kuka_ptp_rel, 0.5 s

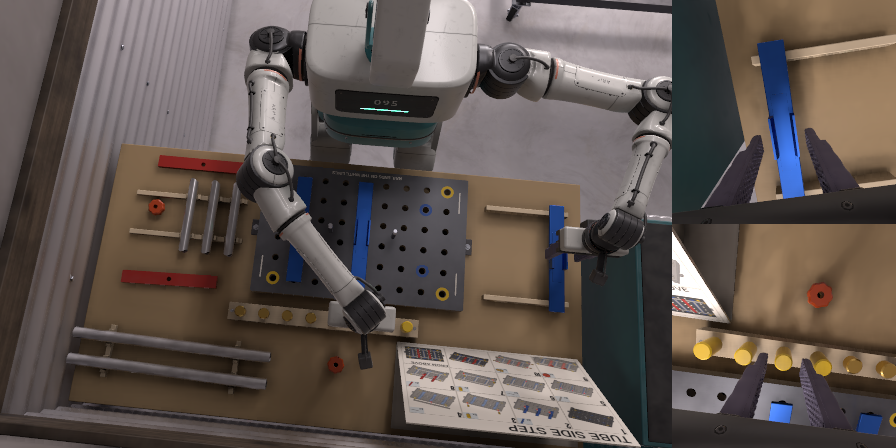R joints 109 -2 -120 50 -56 81 45, 571 -15 906, 0 0 -100, -1 -100 0, 43. L joints 86 85 -80 108 92 -96 -157, 377 448 886, 0 0 -100, -1 -100 0, 56. Torso joints 287. Base. Camera 649 -53 2110, -24 -3 -97, -8 100 -1

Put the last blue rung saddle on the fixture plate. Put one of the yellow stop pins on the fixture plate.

R: PTP_REL {A1 -2.18, A2 -0.03, A3 -0.76, A4 0.51, A5 -1.03, A6 -2.23, A7 0.49}
R: GRIP(3.2)
L: PTP_REL {A1 -2.74, A2 0.06, A3 -1.54, A4 0.08, A5 -1.53, A6 3.82, A7 -0.07}
L: GRIP(15.8)
